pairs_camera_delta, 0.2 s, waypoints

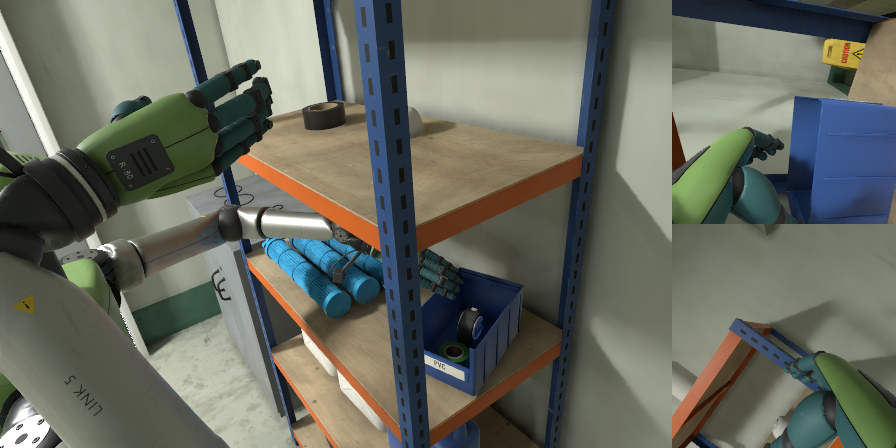R -134 -128 425, 4 -58 81, 96 -19 -18, 96, tips 15 -12 123, 21 106 124, 4 106 125, -13 107 122, -28 104 102. L 212 127 939, 81 45 37, -33 -17 93, 96, tips 15 12 123, 21 -104 125, 4 -105 125, -13 -105 122, -28 -100 104. Camera 717, -14 -88 -44

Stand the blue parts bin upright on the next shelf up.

R: position x=+0 y=+0 z=+0 | L: position x=+1 y=+8 z=+10 rotation rx=-2.3 ry=-2.5 rz=+1.2 grip=-13 thumb thumb_x=+0 thumb_y=-11 thumb_z=+2 index index_x=+0 index_y=+12 index_z=+1 middle middle_x=+0 middle_y=+12 middle_z=+0 ring ring_x=+0 ring_y=+11 ring_z=+0 little little_x=+0 little_y=+5 little_z=+2
